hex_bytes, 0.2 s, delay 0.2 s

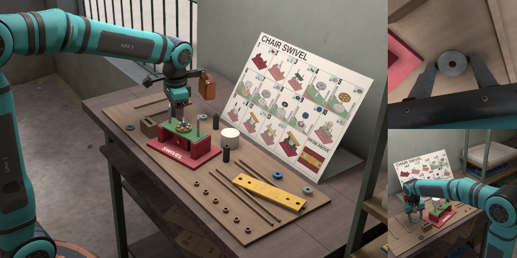R -52 732 1270, 0 100 0, -33 0 94, 57. Camera 757, 0 52 86, 100 0 0

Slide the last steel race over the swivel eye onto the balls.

802804801800800800A5E
